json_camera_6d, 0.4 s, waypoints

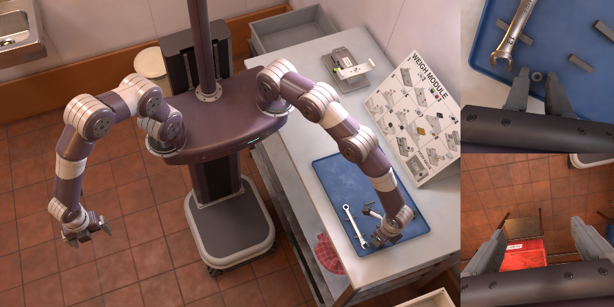R -420 252 1322, 4 50 87, 93 -34 15, 94. L 517 299 1508, 3 50 87, 77 -56 30, 26. Base. Camera 1496, -4 -50 -87
{"right": {"position": [-0.420, 0.252, 1.322], "rotation": [-0.369, -0.798, 0.476, 0.928, -0.340, 0.151], "gripper": 0.094}, "left": {"position": [0.517, 0.299, 1.508], "rotation": [-0.637, -0.660, 0.399, 0.770, -0.565, 0.296], "gripper": 0.026}, "base": [0.000, 0.000, 0.000]}

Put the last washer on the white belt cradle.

{"right": {"position": [-0.420, 0.252, 1.322], "rotation": [-0.369, -0.798, 0.477, 0.929, -0.339, 0.152], "gripper": 0.094}, "left": {"position": [0.517, 0.302, 1.513], "rotation": [-0.637, -0.661, 0.397, 0.770, -0.566, 0.293], "gripper": 0.023}, "base": [0.000, 0.000, 0.000]}
